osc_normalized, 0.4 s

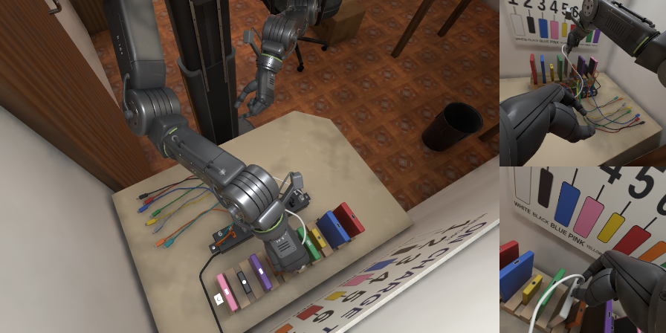R 663 -215 199, 4 24 -97, 99 -13 1, 1, tips 13 29 104, 13 48 106, 5 38 53, -8 36 47, -18 35 43. L 313 -115 204, -19 -72 -66, -98 17 10, 11, tips 13 -23 105, 13 -56 105, 6 -36 62, -9 -34 56, -18 -33 50. Base. Camera 671 -340 759, -35 25 -90, 57 82 1

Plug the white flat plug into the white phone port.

[0.001, -0.002, -0.016, 0.008, 0.007, 0.001, 0.99, 0.000, 0.000, 0.000, 0.000, 0.000, 0.000, 0.000, 0.000, 0.000, 0.000, 0.000, 0.000, 0.000, 0.000, 0.000, 0.000, 0.000, 0.000, 0.000, 0.000, 0.000, 0.73, 0.000, 0.000, 0.000, 0.000, 0.000, 0.000, 0.000, 0.000, 0.000, 0.000, 0.000, 0.000, 0.000, 0.000, 0.000, 0.000, 0.000, 0.000]
